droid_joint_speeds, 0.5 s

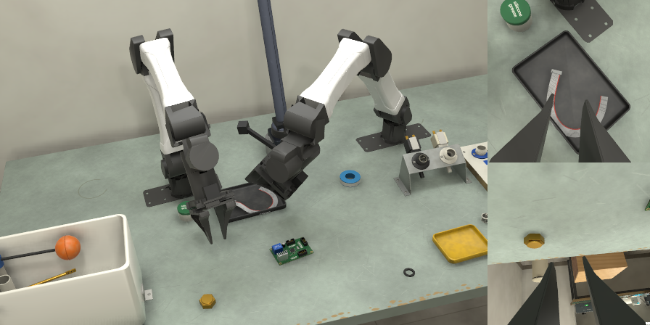R joints 5 -21 134 29 89 -2, 350 -272 92, 61 7 -79, -12 99 -1, 28. L joints 56 35 75 64 55 98, 200 -144 109, -43 -39 -81, -65 76 -2, 30. Camera 1252 -405 984, -77 18 -61, 28 96 -8

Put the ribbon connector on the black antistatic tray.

done
